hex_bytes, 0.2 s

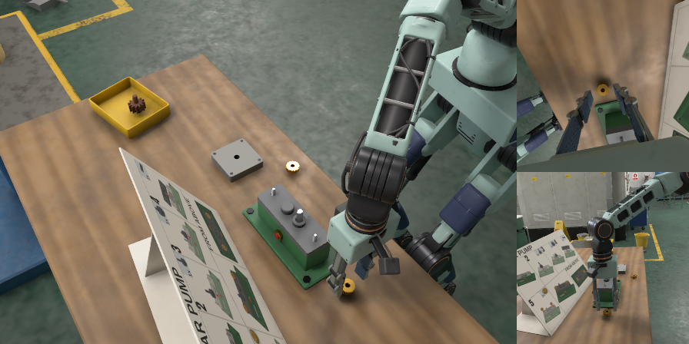R 155 791 451, -1 100 1, -83 0 -56, 49. Camera 840, -1 75 67, 100 1 0

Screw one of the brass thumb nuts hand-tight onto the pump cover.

80880C8B27E780C800B20
